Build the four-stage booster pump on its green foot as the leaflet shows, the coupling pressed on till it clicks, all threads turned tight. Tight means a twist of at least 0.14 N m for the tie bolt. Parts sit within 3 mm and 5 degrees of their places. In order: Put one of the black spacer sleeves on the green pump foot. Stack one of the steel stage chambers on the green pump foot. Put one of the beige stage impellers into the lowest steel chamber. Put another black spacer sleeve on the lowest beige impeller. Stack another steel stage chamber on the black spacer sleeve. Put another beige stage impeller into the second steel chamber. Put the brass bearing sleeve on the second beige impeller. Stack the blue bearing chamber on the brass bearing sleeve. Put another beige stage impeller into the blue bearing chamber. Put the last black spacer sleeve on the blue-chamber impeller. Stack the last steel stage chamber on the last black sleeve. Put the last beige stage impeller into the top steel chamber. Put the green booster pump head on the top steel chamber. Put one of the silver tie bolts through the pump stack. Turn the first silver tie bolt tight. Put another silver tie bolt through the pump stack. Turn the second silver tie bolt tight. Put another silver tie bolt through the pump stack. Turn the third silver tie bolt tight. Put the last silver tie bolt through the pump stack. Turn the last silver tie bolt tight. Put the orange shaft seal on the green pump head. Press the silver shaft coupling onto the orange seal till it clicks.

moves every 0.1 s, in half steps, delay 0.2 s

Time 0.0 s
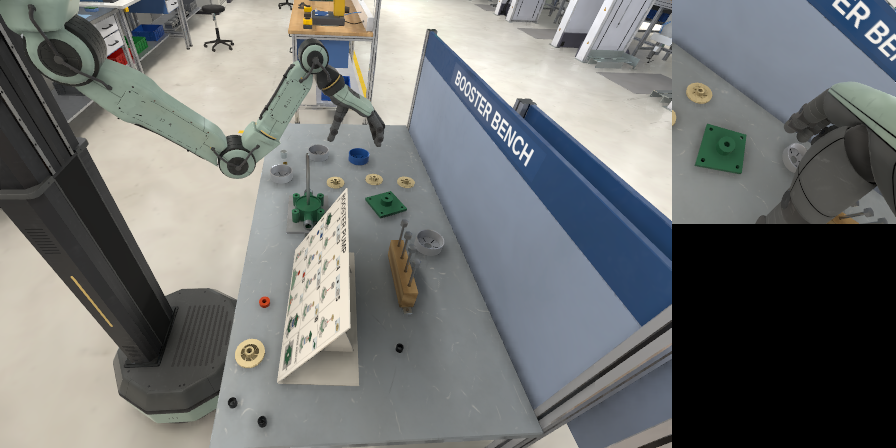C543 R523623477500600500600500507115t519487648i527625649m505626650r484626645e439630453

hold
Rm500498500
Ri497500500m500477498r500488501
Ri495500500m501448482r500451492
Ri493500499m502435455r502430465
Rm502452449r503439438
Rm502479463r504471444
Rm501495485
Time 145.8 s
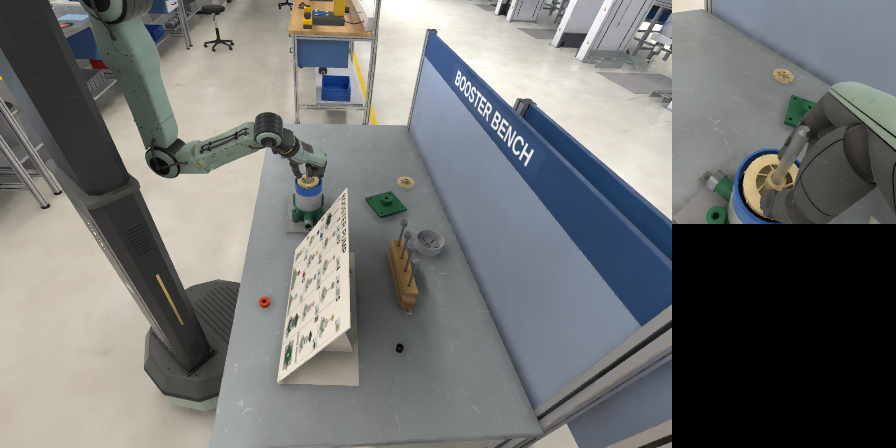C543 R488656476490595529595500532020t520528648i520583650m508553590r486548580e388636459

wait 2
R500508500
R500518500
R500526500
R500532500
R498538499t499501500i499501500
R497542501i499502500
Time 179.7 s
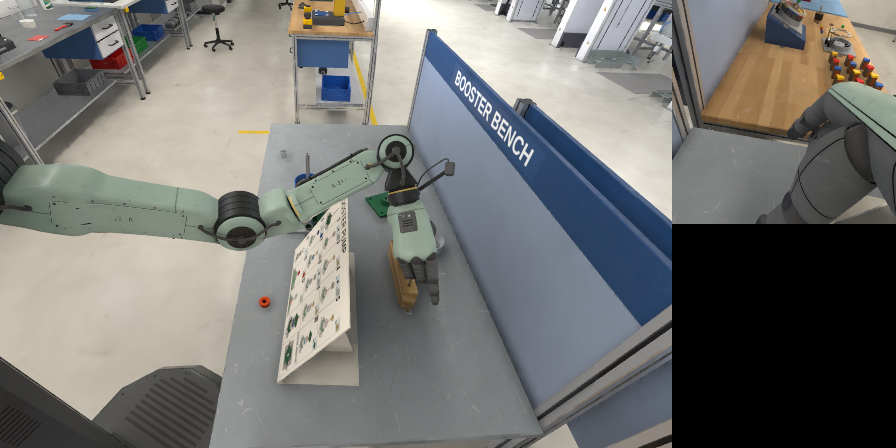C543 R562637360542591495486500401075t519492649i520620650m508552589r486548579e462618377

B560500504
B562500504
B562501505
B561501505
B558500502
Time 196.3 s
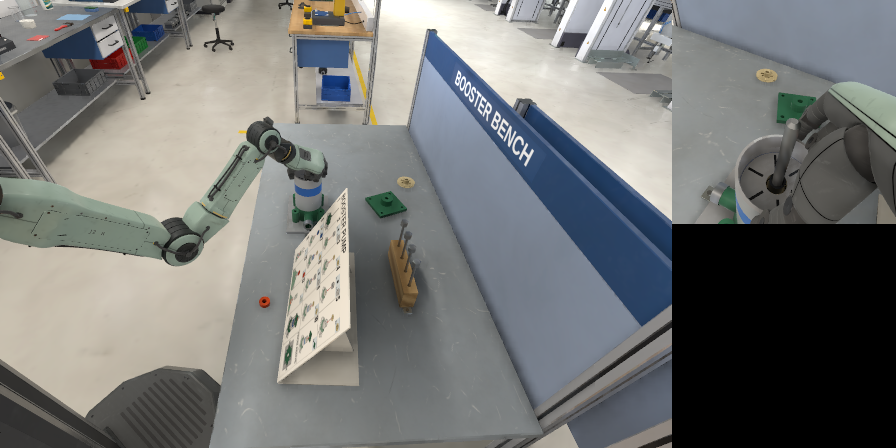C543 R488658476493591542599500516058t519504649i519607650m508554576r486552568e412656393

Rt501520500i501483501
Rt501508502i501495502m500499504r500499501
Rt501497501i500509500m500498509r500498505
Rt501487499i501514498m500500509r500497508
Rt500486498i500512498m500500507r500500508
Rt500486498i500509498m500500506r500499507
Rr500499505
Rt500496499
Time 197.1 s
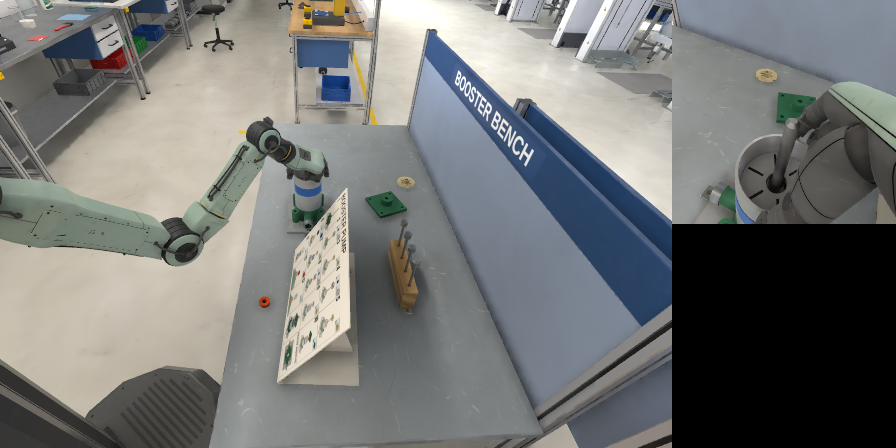C543 R488658476493591542599500516074t520495649i520621649m508553585r486550575e412656393

hold
hold
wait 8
R500496500
R500482500
R500464494t500507501i500498500
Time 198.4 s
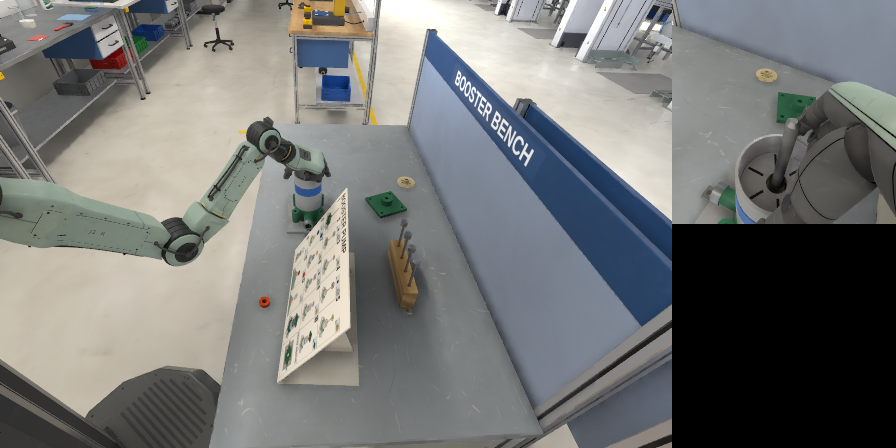C543 R488658476493591541599500516083t520487647i520624649m508553590r486549580e412656394

R503442473t500510501i500495501
R508426452t500512501i500492501
R514420439t500511500i500493499
R522426436500502500500t500511500i500495498
R535434434500504500500t500511500i500497498
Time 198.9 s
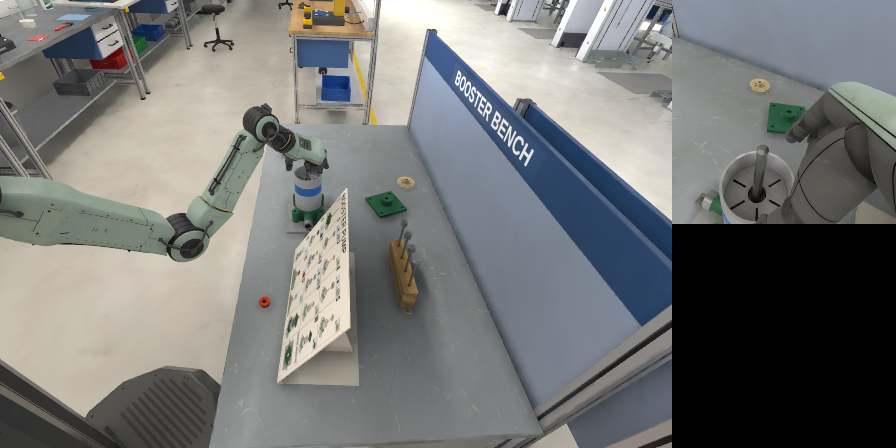C543 R489643469493591542599500516066t520498649i520613652m508553590r486549580e416653394

R548442432498506499500t500510496i500496499
R557448433498508499500t500511489i499493500
R560452434497510501500t501510484i500490496
R562452434497510501500i500489490
R561454438498510499500t502506490i502490485
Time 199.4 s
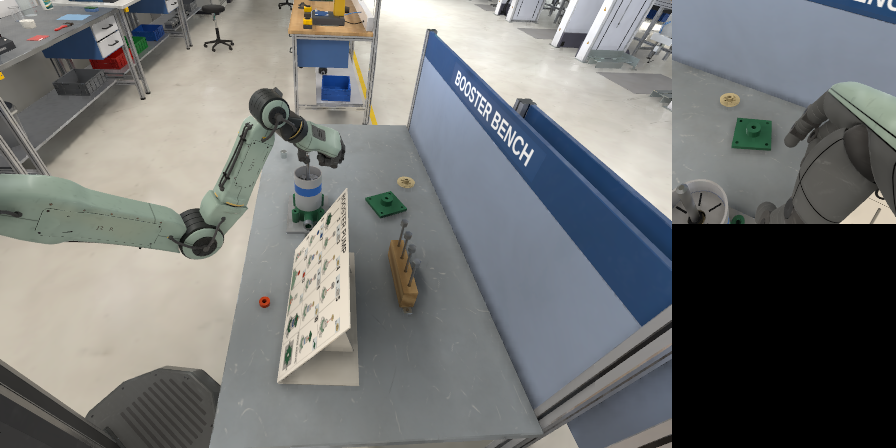C543 R502627451496591542599500510043t520516642i519605650m508553590r486549580e428645391

R559460457498516499500t501507495i502491485
R555468481498524499500t501508497i502491490
R534486505499530497500t500503499i501495496
R508508522499530497500
R467536510498520499500t500498500i500497500
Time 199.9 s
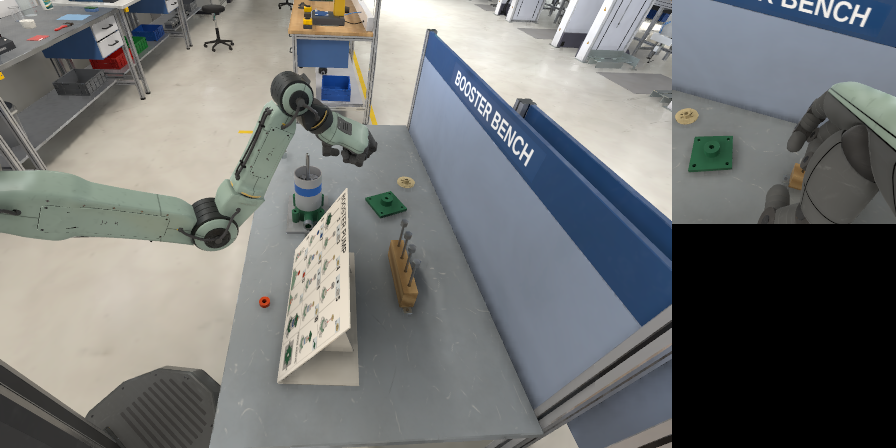C543 R518616439502591541600500494024t522527629i522587631m508553590r486549580e439634388

R437552492t500499500
R434552484t500502500
R446542486t500502499i500499499
R468524494t501506498i501494498m500500498r500500498
R487510500t500502500i500499500m500499500r501500500
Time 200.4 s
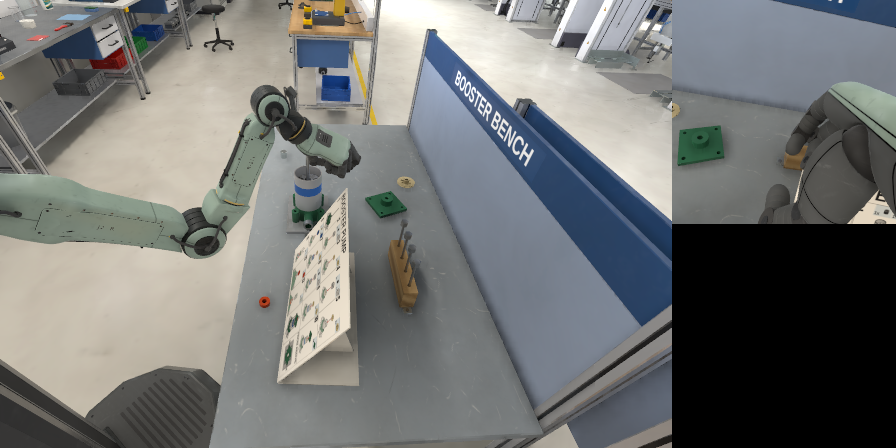C543 R507627439508592540598499482022t522527629i523584631m508553590r486549580e430644390

Rt500503500i500497500m500500499r500500499
R500500500t500499501i500503501m500500501r500500501
hold
B505500506
B514500517
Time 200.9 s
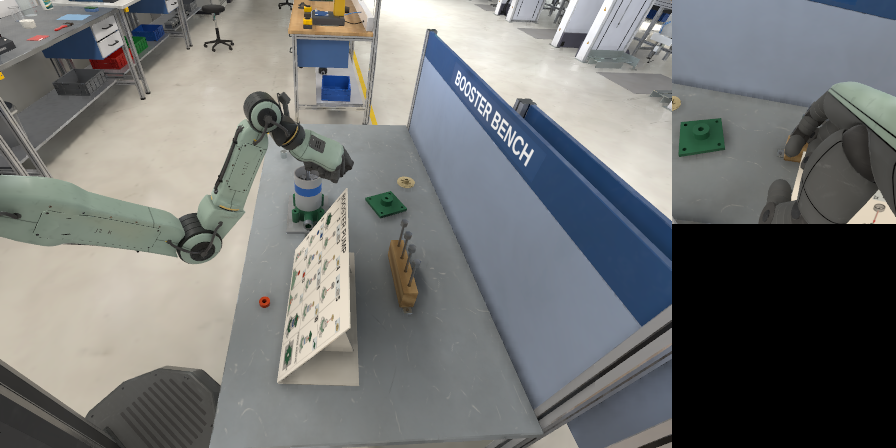C543 R505629438507592539598500482018t522531628i523582630m508552589r486549579e427647389

B525501529
R501504509 B534501540
R501504511 B541502548
B546502554
B550503558
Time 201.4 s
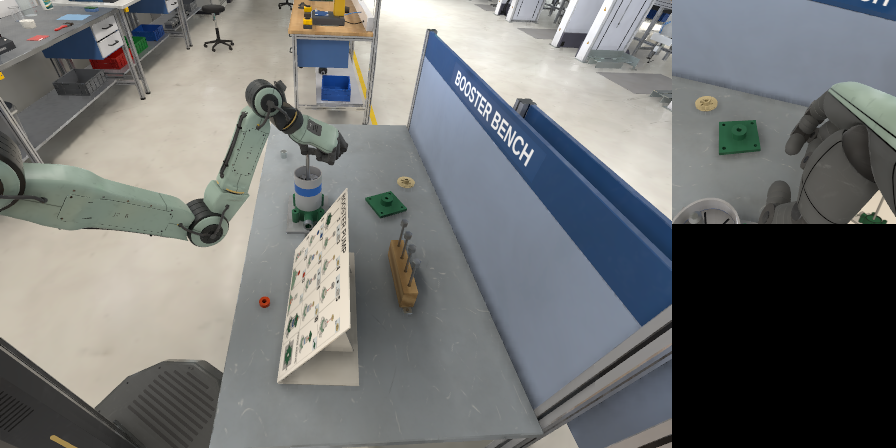C543 R500629463503592540600500492019t522530629i523583630m508553589r486549580e427647403

B552503559
B551503559
R497500501 B548502555
B543502550
B536502542
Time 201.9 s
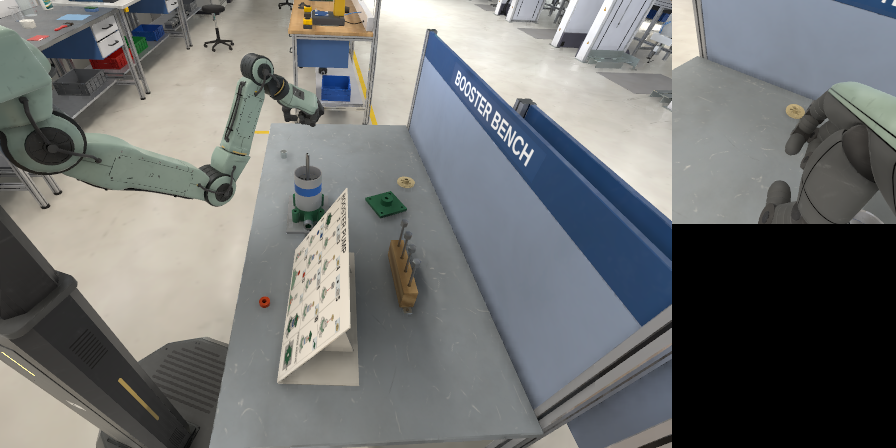C543 R479629518494592539599500515019t522530629i523583630m508553589r486549580e422647442

B528501533
R502498494 B518501520
B508501510
R504496493 B505500501
B512500494
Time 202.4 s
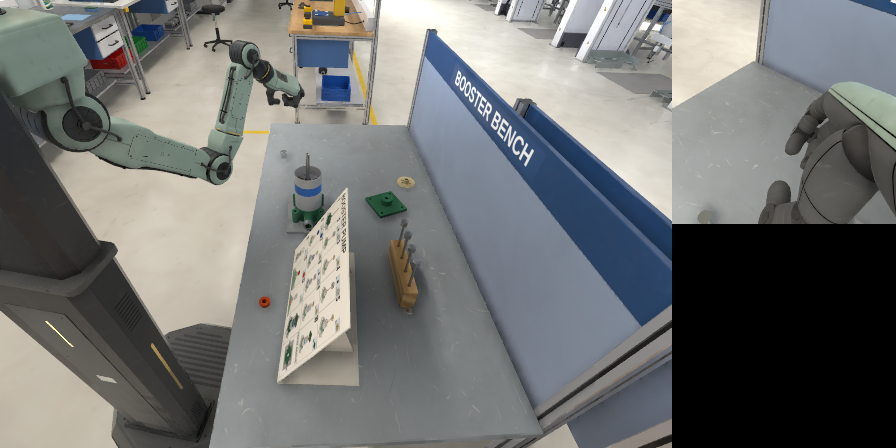C543 R463629545490592538596500527019t522530629i523583630m508553589r486549580e415647466

B522500489
B532500484
B540500478
R502502501 B547499474
B552499472
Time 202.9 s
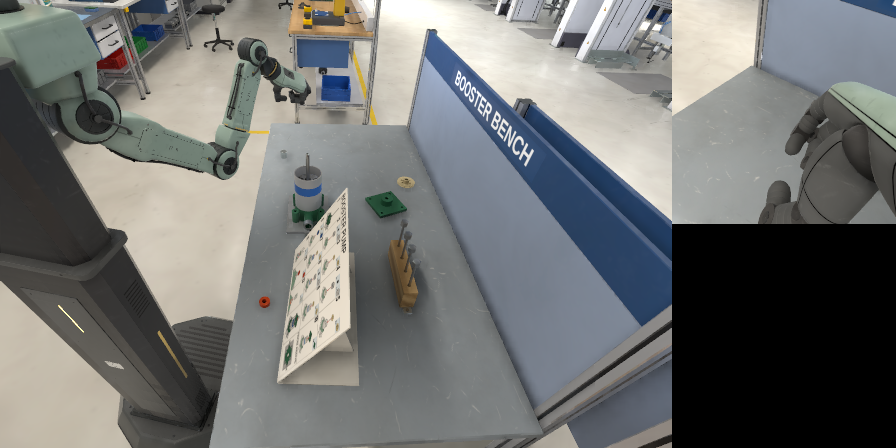C543 R470629553491592539597500524019t522530629i523583630m508553589r486549580e418647474

B557499472
B559499471
B559498470
B557498470
B553499473
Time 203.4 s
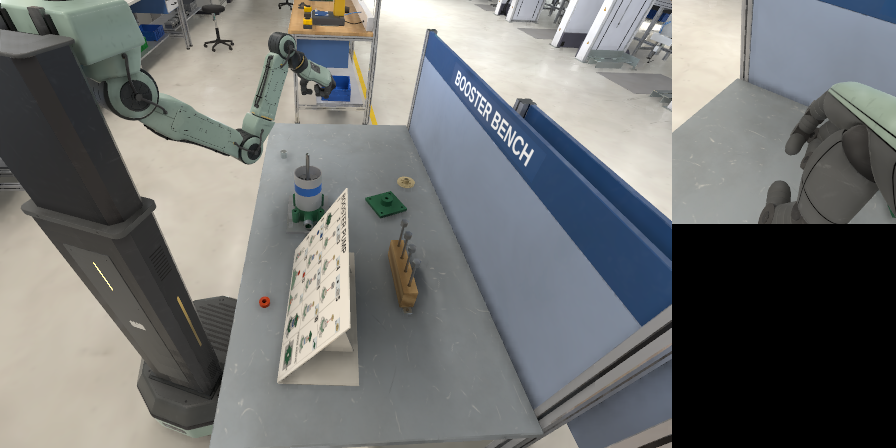C543 R493629571495592539599500514019t522530629i523583630m508553589r486549580e433647498

B548499477
B542499479
B534499483
R498498499 B525499488
B516500493
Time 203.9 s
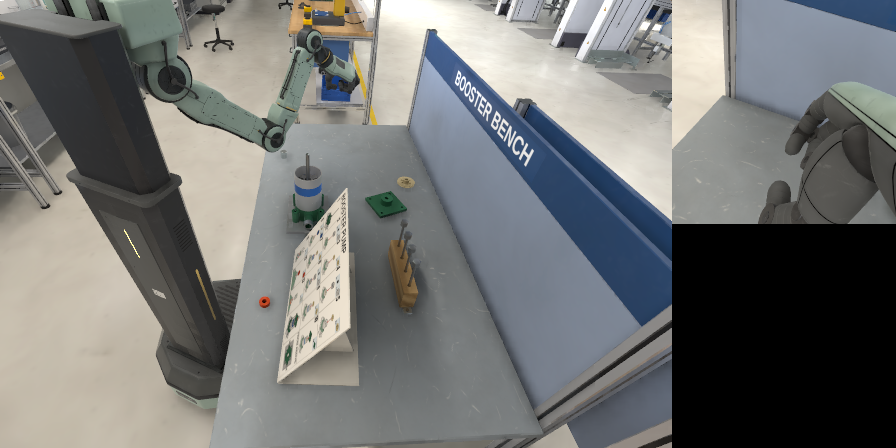C543 R516629586498592540600500504019t522530629i523583630m508553589r486549580e450647519

hold
hold
hold
hold
hold
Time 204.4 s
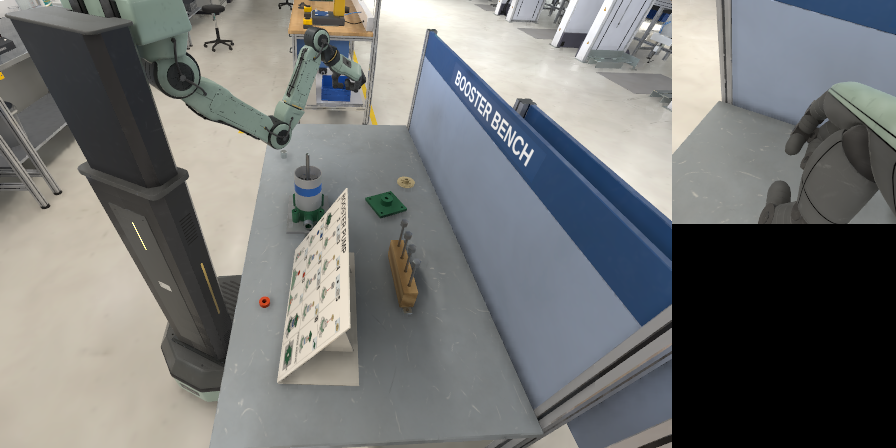C543 R521629588499592540600500502019t522530629i523583630m508553589r486549580e455647524

hold
hold
R499498497
hold
hold
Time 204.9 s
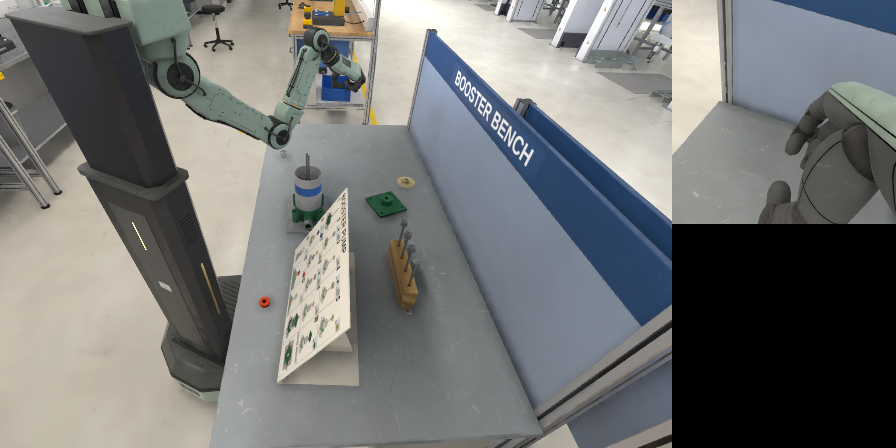C543 R520629588499592540600500503019t522530629i523583630m508553589r486549580e454647524

R517516482500508500500
R534532463498518499500
R548546446498526499500
R555554436498530499500
R558558435498532499500
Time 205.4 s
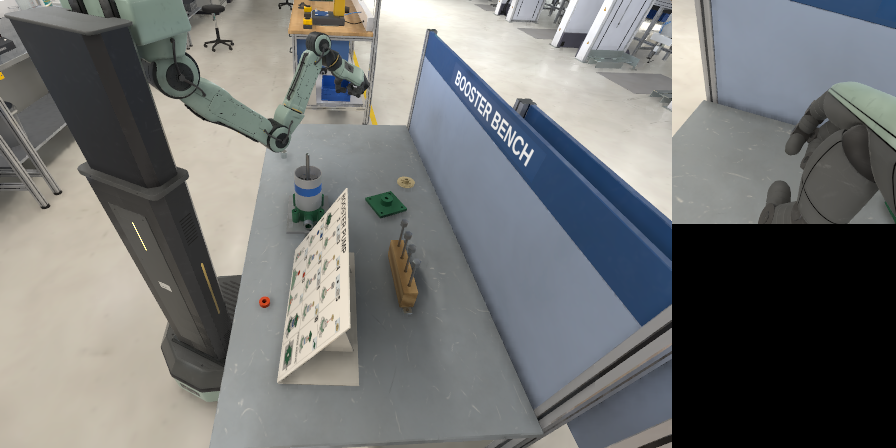C543 R526633583503592539600500494019t522530629i523583630m508553589r486549580e454649522

R558556435496532499500
R558556435496532499500
R560556436496532499500
R560556436496532499500
R558556435498532499500
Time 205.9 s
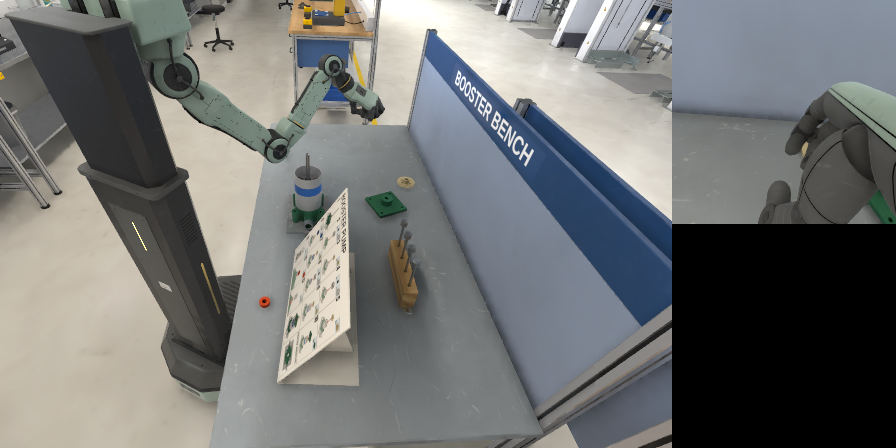C543 R543649565514593535593499465019t522530629i523583630m508553589r486549580e454655513

R558558435498532499500
R560556436496532501500
R560556436496532501500
R560556436496532499500
R560556436498532499500
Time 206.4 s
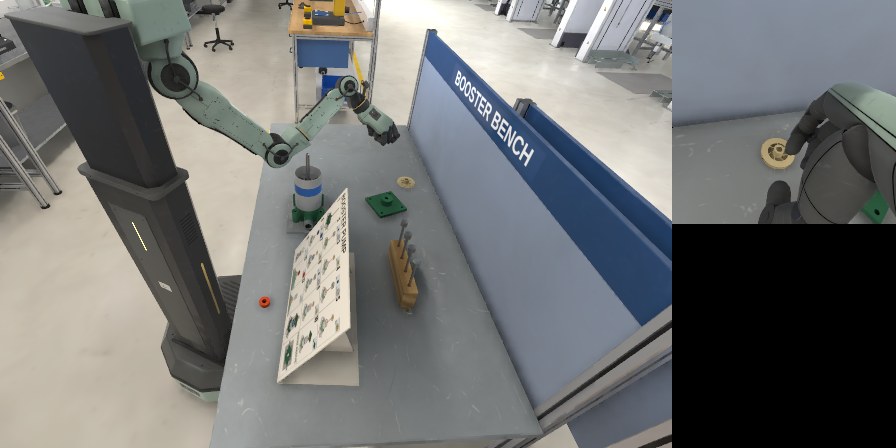C543 R558663549522594527581499441019t522530629i523583630m508553589r486549580e457656507

R559556438498532499500
R555560449498528499500
R548566459497522501500
R532560479498514499500
R516550495
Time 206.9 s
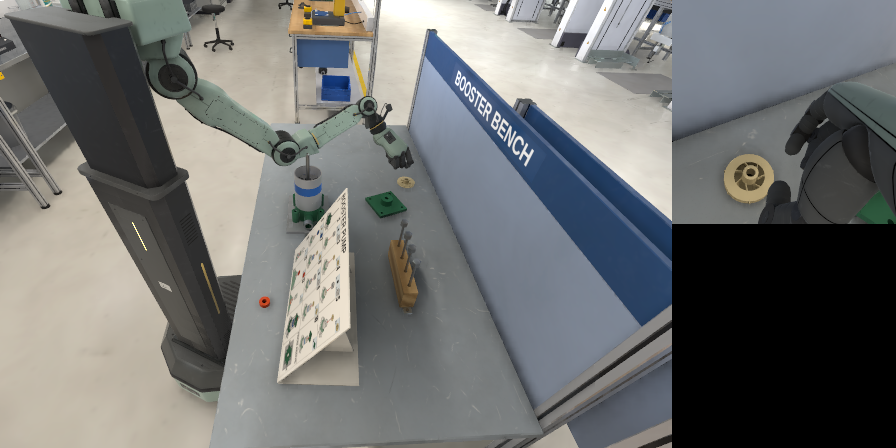C543 R576682531528594518559498419019t522530629i523583630m508553589r486549580e464651504

R505526504
R501506503
R499500502500500500500
hold
R504504501
R516520508
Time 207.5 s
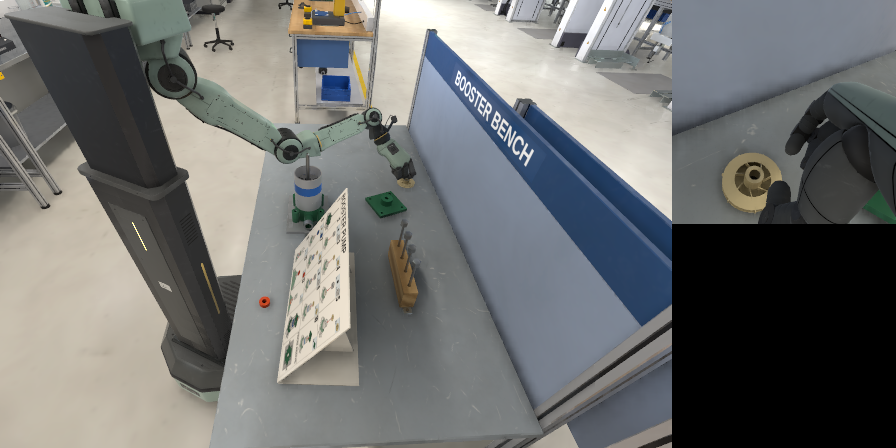C543 R580690529529594516555497417019t522530629i523583630m508553589r486549580e467649504

R529538514
R529546514
R522542510t500502500i500499500
R511526504t500505500i500495500
R504510501
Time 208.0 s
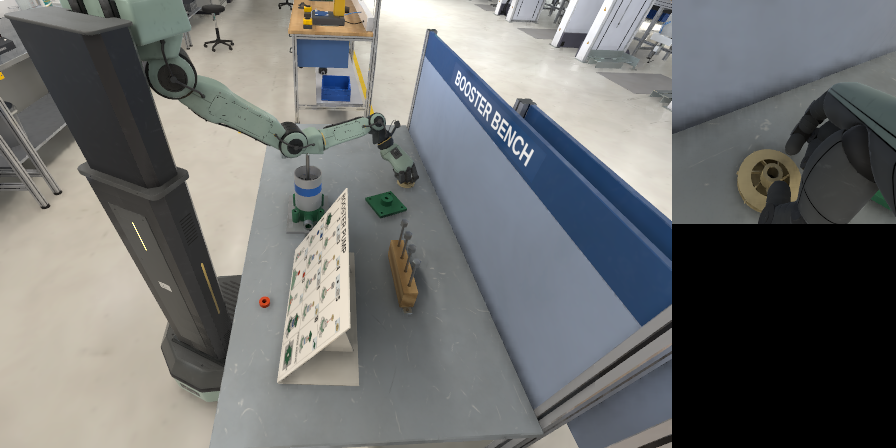C543 R585697532528595516555497417019t522530629i523583630m508553589r486549580e471643507

R498504499i500495500
Ri501495500
Rt500501500i501495500
Rt500502500i501495500
Rt499503500i500495500
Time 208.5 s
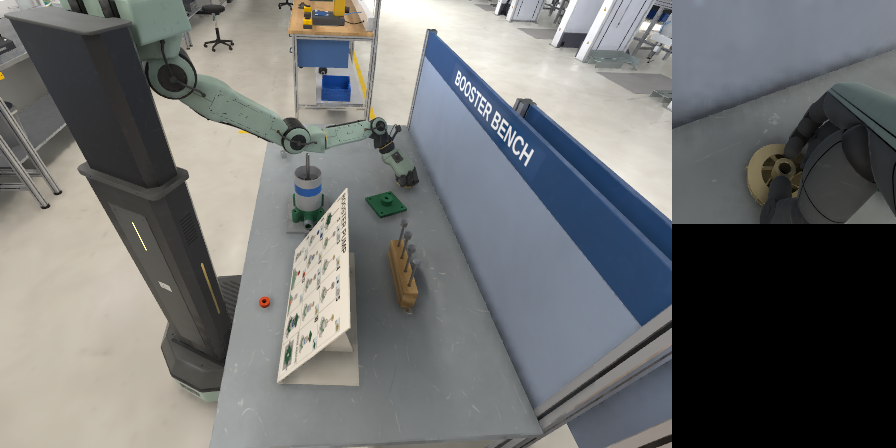C543 R586701532529594516555497417012t523534629i523578630m508553589r486549580e473641508

Rt500504500i500501500
Rt500501499i500498499
Rt500504498i501494497m500500497r500500497
R500496500t500505497i501492496m500500496r500500496
R500470500t500502499i501496498
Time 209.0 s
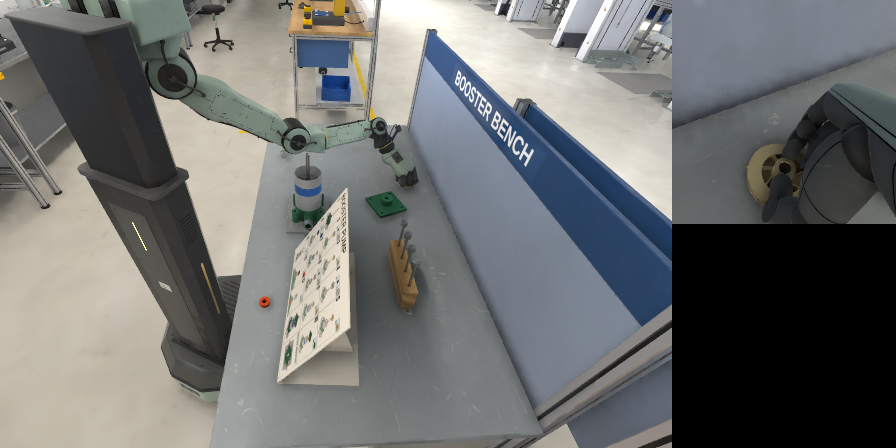C543 R586701532529594516555497417008t523537629i524575631m508553589r486549580e473641507

R501442503t500504499i501496499m500500496r500500497
R499426502m500500496r500500497
R500428500i500495498m500500496r500500497
R500456500m500500496r500501497
Rt501506498i501494498m500500496r500501497
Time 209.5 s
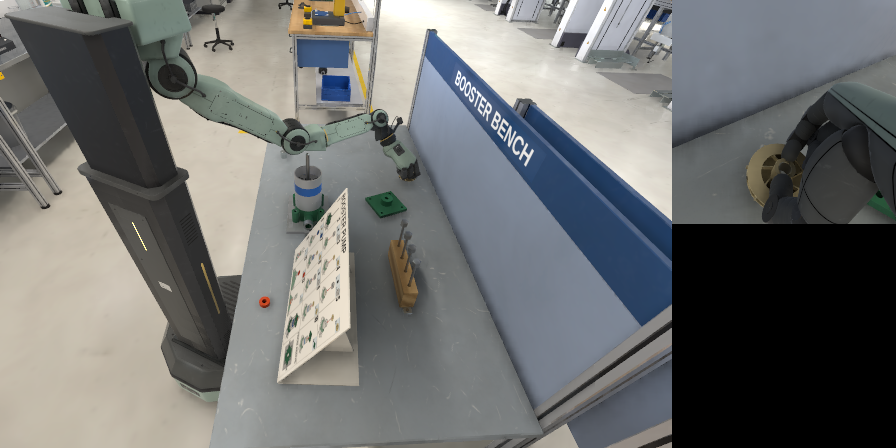C543 R586691532529594516555497417007t522537628i524572630m508553583r486549575e472641507

R500500500t501505498i501495498r500501497
Rt500504498i501496498m500500497r500501497
Rm500501497r500501497
R500494500
R500486500r500501498e501484503
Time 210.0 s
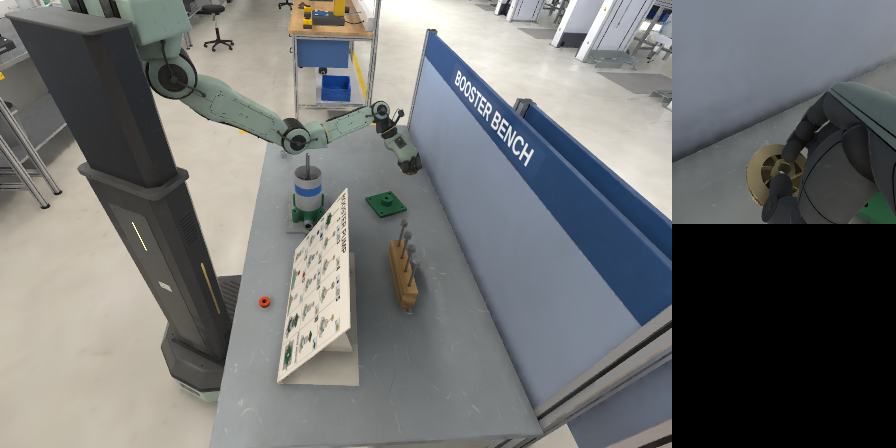C543 R586685532529594516555497417007t523537629i524572631m508553578r486550570e473641507

R500476500e500472500
R500466500e500464500
R498460499e500460500
R500450500e501456503
R500448500e501456503
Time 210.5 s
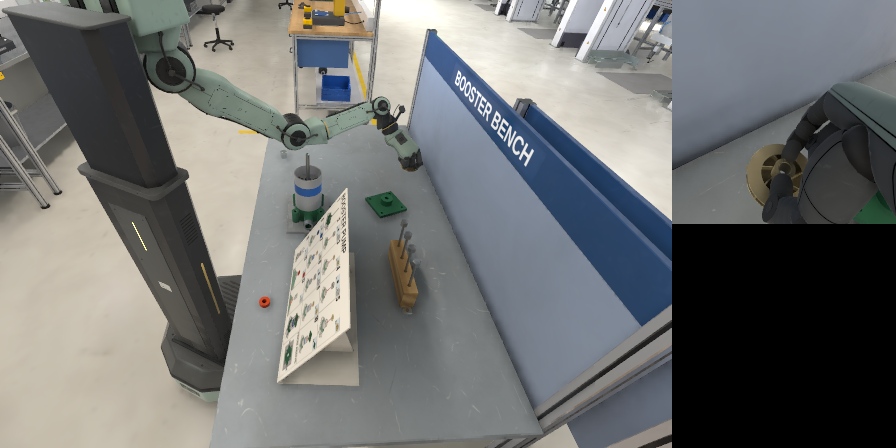C543 R586680532529594516555497417007t523537628i524572631m508554576r486551567e473636508

R500450500e501458503
R498460499e500460500
R500458500e500458500
R500460500e500458500
R500458500e499458502
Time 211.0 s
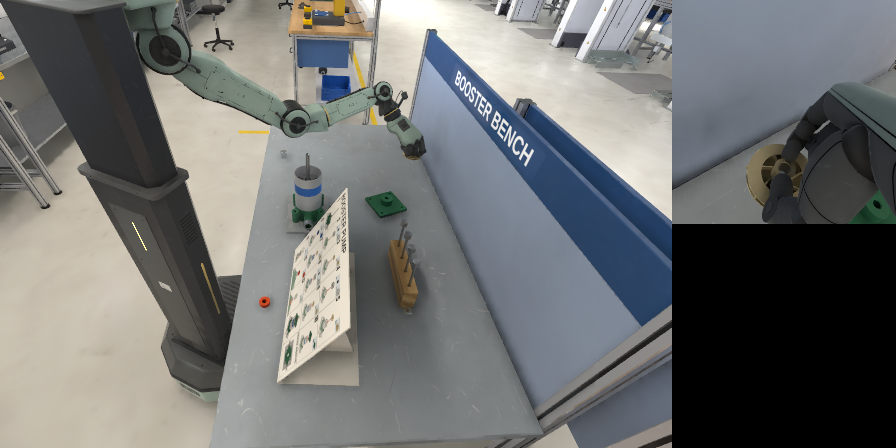C543 R586667532529594516555497417007t523537628i524572631m508554576r486551567e473624508

R498458499e499458502
R500456500e499456502
R500460500e499456502
R500460500e500456500
R498454499e499456502
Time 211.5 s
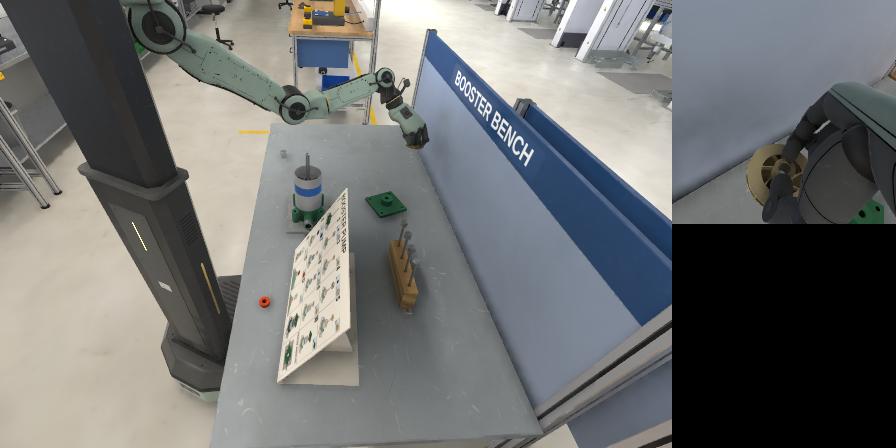C543 R586655532529594516555497417007t523537628i524572631m508554576r486551567e473612508

R498454499e499456502
R500454500e501456503
R500458500e501458503
R500460500e499458502
R500458500e499456502
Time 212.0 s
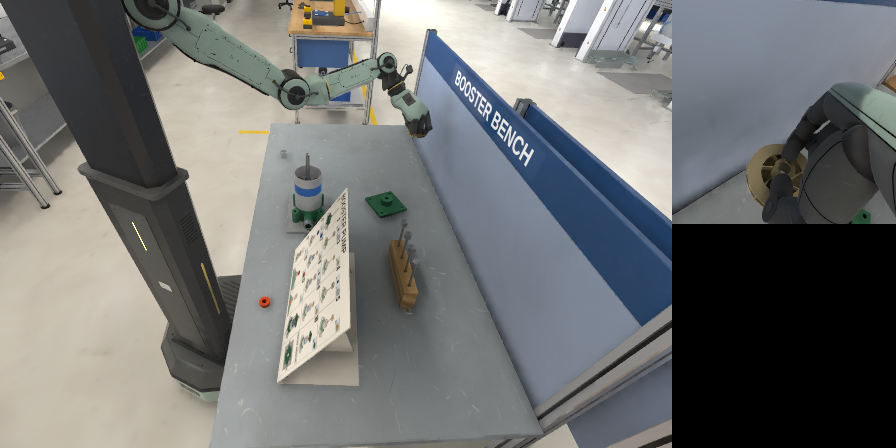C543 R586643532529594516555497417007t523537628i524572631m508554576r486551567e473600508

R500456500e499456502
R498458499e499458502
R498460499e499458502
R500466500e499458502
R500474500e499464502
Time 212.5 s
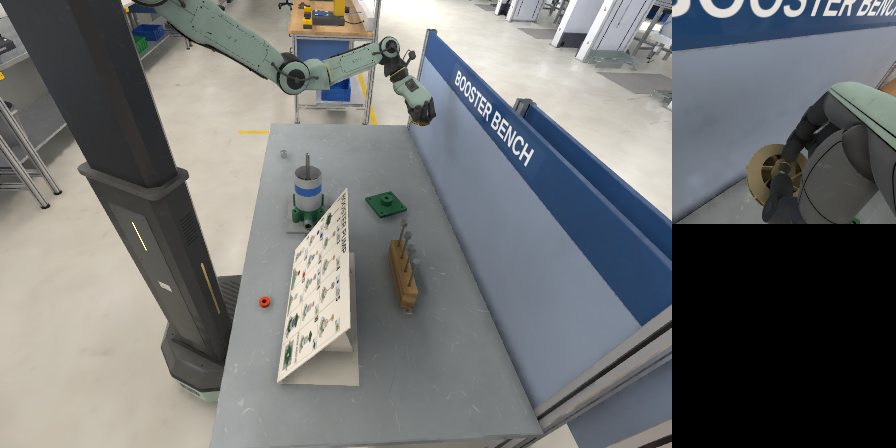C543 R586631532529594516555497417007t523537628i524572631m508554576r486551567e473588508

R500484500e499480502
hold
hold
R480498489500492500500
R461500478500486500500
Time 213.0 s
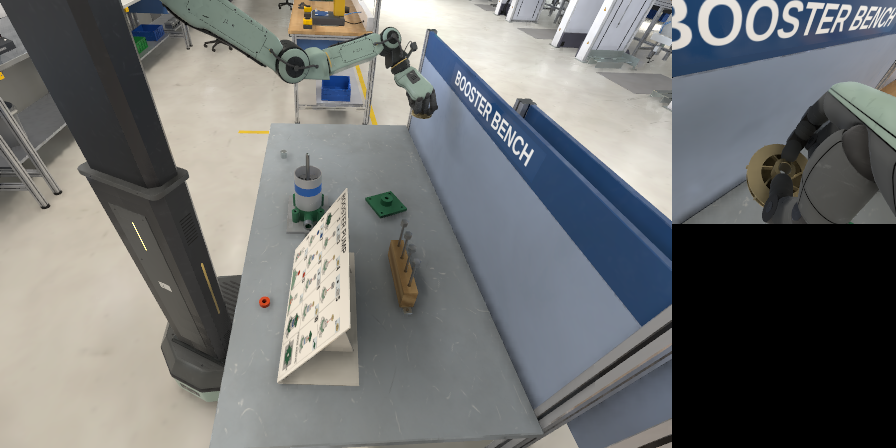C543 R586626532529595516555497417007t523537628i524572631m508554576r486551567e473581507

R448502472500482500500i501495498
R443498468500478500500t501505498i501494497
R440502465500476500500t501506498i501493497
R434504463500474500500t501508497i501492496
R427504461500472500500
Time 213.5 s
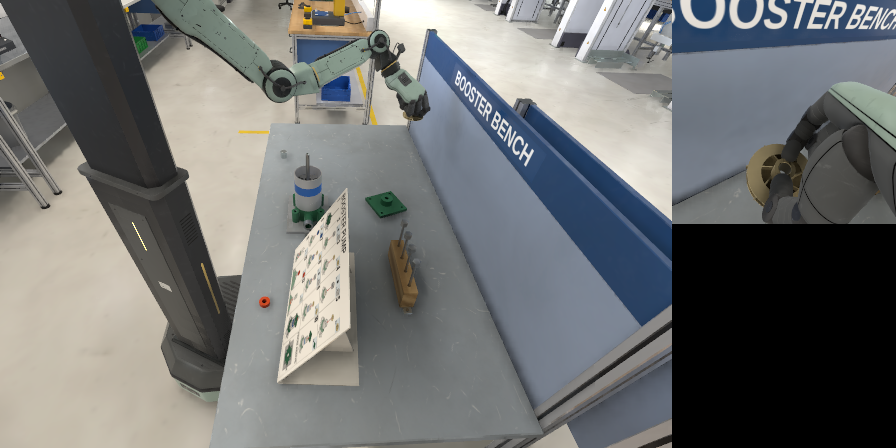C543 R576626527526594519566497425007t523537628i524572630m508554576r486551567e462595500

R422502457500470500500t501510496i502491496
R415502452499466502500
R410504448499464502500i502490495
R410504448500464500500t500510496
R409504450502464501500
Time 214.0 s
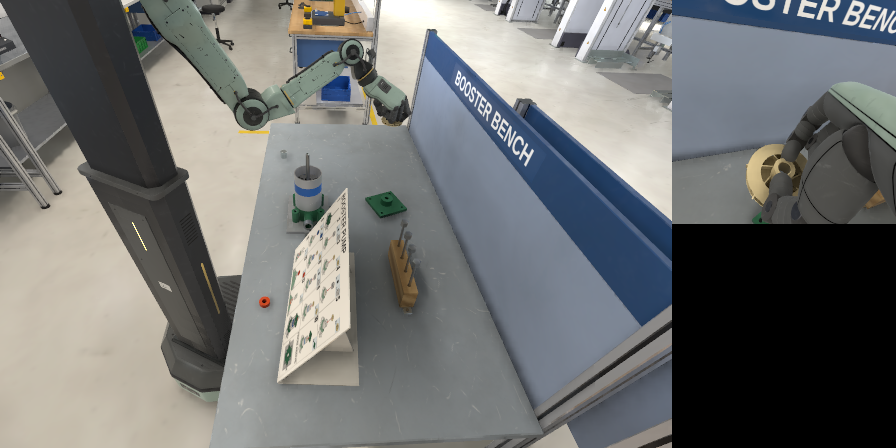C543 R555627515521595525584496446007t523537628i525572631m508554576r486551567e442611486

R409504450501464503500
R410504448499464502500
R410504448499462502500
R409506450499462502500
R409506450501464503500
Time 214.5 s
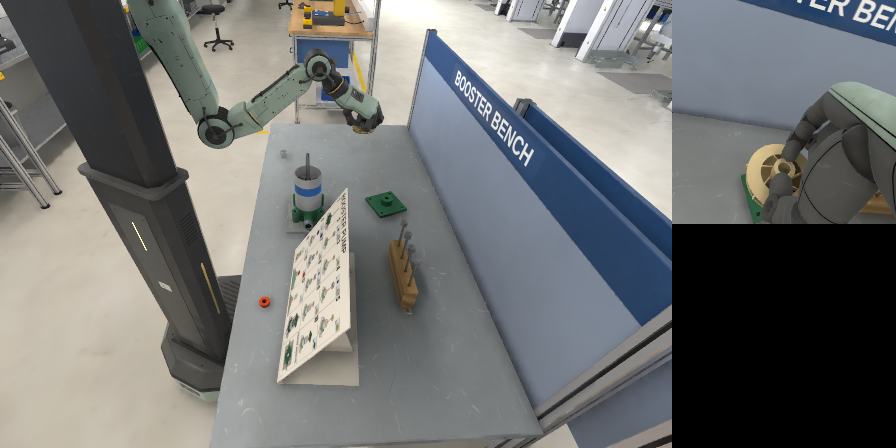C543 R530628501511595531597496477007t523537628i524572631m508554576r486551567e420619474

R409506450501464503500
R411504451499464502500
R411506451499464502500
R417512453501466503500
R427518459501472503500
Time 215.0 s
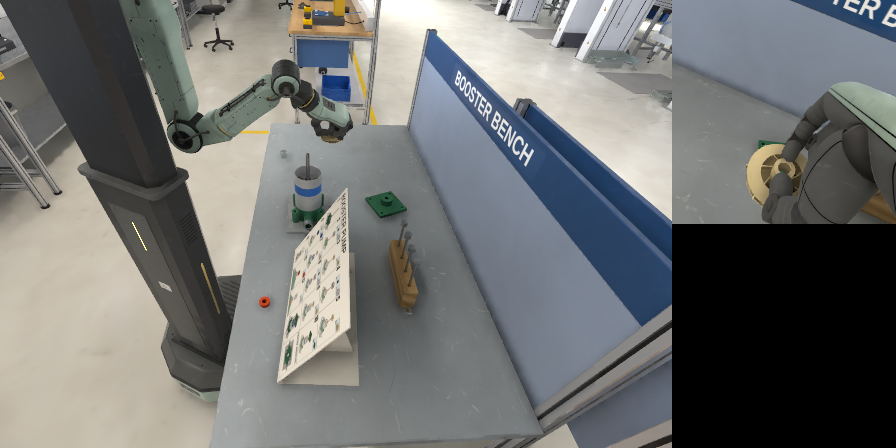C543 R505629487501595532599495512007t523537628i524572631m508554576r486551567e402621471

R451524471499484504500
R473524485499494504500
R489516494t500509496i501491496
Rt500506498i501494498
Rt500504498i501495498
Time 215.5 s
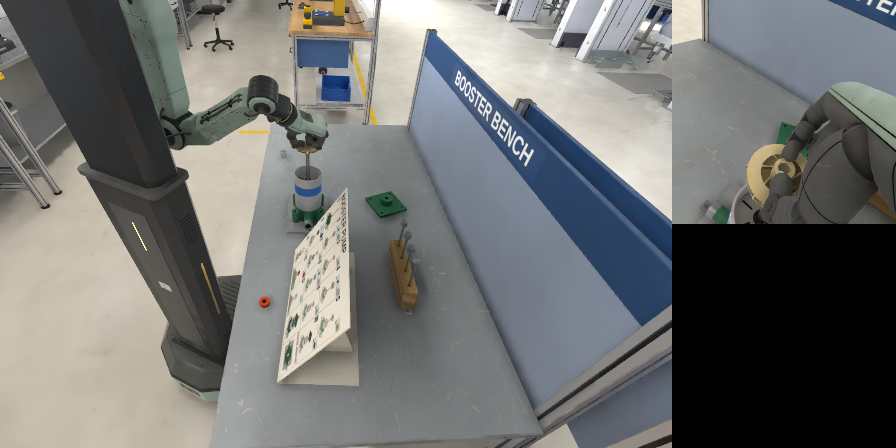C543 R488633477494595532595496531007t523537628i524572631m508554576r486551567e393621474

hold
hold
R501502498
R503508497
R505514497498498499500
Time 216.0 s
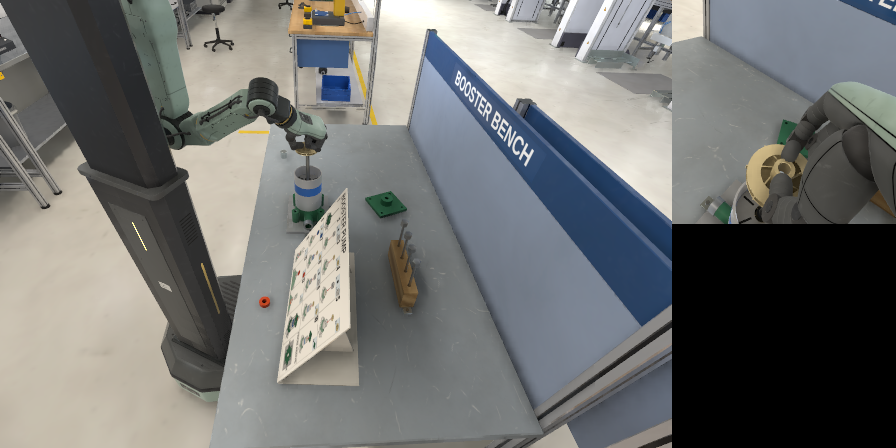C543 R488634477493595532595497531007t523537628i524572631m508554576r486551567e393621474

R505520497
R503522499
R497522501
R497524501
R499532502t500505499i501494498
